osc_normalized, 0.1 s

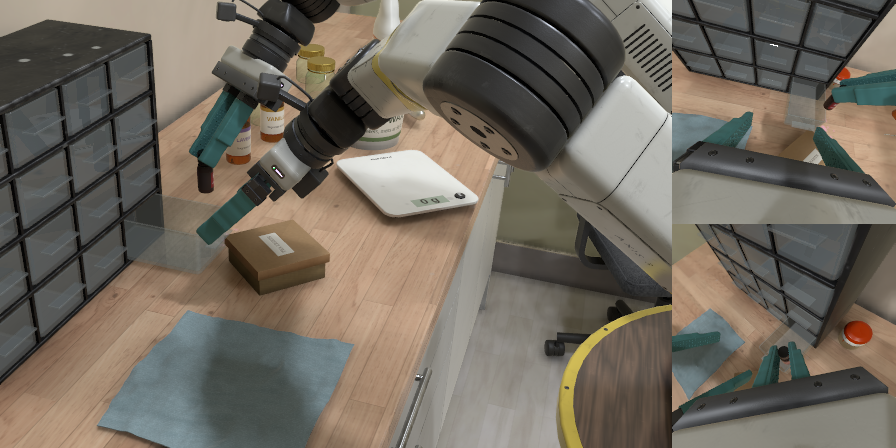R 803 -102 151, 35 51 -79, 82 -57 0, 17. L 725 -15 120, 67 0 -74, 0 -100 0, 104. Camera 322 807 602, 27 -84 -48, -94 -33 4

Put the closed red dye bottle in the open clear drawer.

[0.029, 0.064, -0.102, 0.004, 0.000, 0.044, 1.00, -0.030, 0.080, 0.017, 0.001, 0.013, -0.013, -0.89]
